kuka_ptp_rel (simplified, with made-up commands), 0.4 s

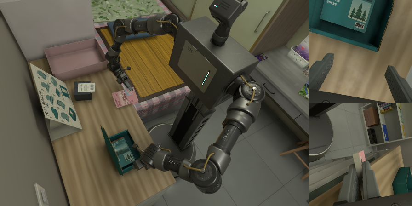R joints 39 59 -110 69 -21 60 -82, 245 -377 50, -19 88 -44, 4 45 89, 8. L joints 78 26 -113 94 -51 -8 65, 487 155 136, -1 -21 -98, -100 0 1, 84. Torso joints 929. Base. Camera 750 399 1227, -41 -40 -82, -82 56 14

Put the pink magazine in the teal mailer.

R: PTP_REL {A1 3.37, A2 10.82, A3 7.36, A4 22.39, A5 2.78, A6 -14.73, A7 17.49}
R: GRIP(0.3)
